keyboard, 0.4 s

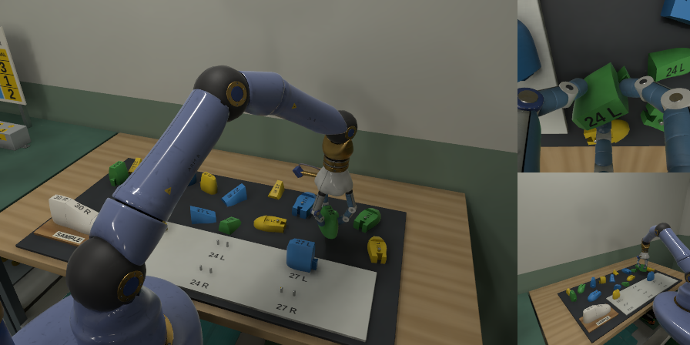R 179 640 834, -1 100 0, 77 1 63, 37, tips 0 -27 146, 23 13 146, -22 13 146. Base. Camera 731, 0 52 85, 100 0 0

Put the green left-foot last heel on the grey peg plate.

> a15 s3 e6 x15
